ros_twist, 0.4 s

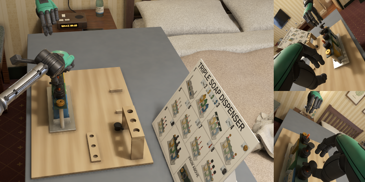R 495 -53 203, 4 35 -94, 27 90 35, 33, tips 15 23 124, 23 71 125, 6 71 126, -10 40 66, -21 40 59. L 473 282 203, 12 -27 -95, -16 94 -29, 20, tips 15 -29 124, 24 -64 126, 6 -64 126, -10 -40 66, -22 -39 60. Base. Camera 483 -1174 902, 20 80 -56, 98 -22 4

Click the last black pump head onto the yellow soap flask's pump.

right_twist: {linear: {x: -0.001, y: -0.001, z: 0.002}, angular: {x: 0.00, y: 0.00, z: 0.00}}
right_gripper: {position: 0.065}
right_thumb: {thumb_x: -0.001, thumb_y: -0.081, thumb_z: -0.002}
right_index: {index_x: -0.017, index_y: 0.080, index_z: -0.002}
right_middle: {middle_x: 0.001, middle_y: -0.070, middle_z: -0.112}
right_ring: {ring_x: 0.000, ring_y: 0.000, ring_z: 0.000}
right_little: {little_x: 0.000, little_y: 0.000, little_z: 0.000}
left_twist: {linear: {x: 0.000, y: 0.000, z: 0.000}, angular: {x: 0.00, y: 0.00, z: 0.00}}
left_gripper: {position: 0.021}
left_thumb: {thumb_x: 0.000, thumb_y: 0.000, thumb_z: 0.000}
left_index: {index_x: 0.000, index_y: 0.000, index_z: 0.000}
left_middle: {middle_x: 0.000, middle_y: 0.000, middle_z: 0.000}
left_ring: {ring_x: 0.000, ring_y: 0.000, ring_z: 0.000}
left_little: {little_x: 0.000, little_y: 0.000, little_z: 0.000}
cmd_vel: {linear: {x: 0.000, y: 0.000}, angular: {z: 0.000}}
